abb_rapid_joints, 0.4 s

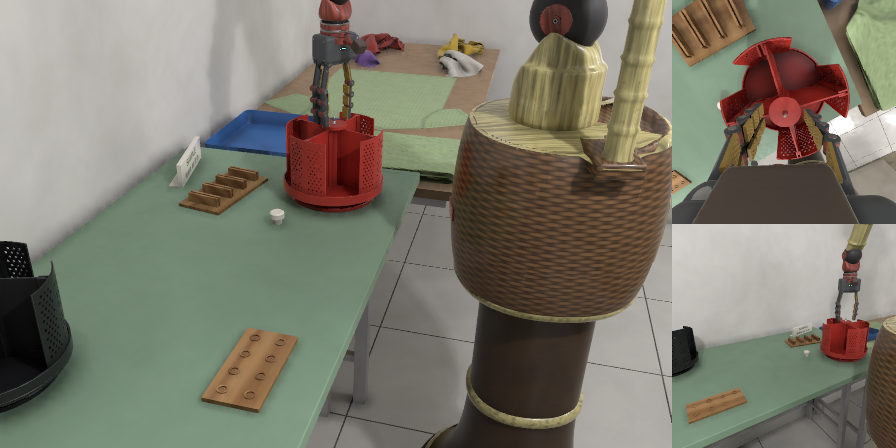R joints 33 14 32 103 0 30 12, 450 -270 205, 0 0 -100, -70 -71 0, 65. Torso joints 398. Base. Camera 376 1228 699, 4 -89 -46, -100 -5 1
MoveAbsJ [32.8,14.3,32.3,102.6,-0.2,30.5,12.1], vmax, fine, tool0;
g_MoveTo 64.8;
Set_torso [398.0];
Set_base [0.0,0.0,0.0];

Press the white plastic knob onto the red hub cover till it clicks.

MoveAbsJ [24.3,12.2,31.2,103.3,-0.3,33.2,21.1], vmax, fine, tool0;
g_MoveTo 48.1;
Set_base [0.0,-0.1,0.0];
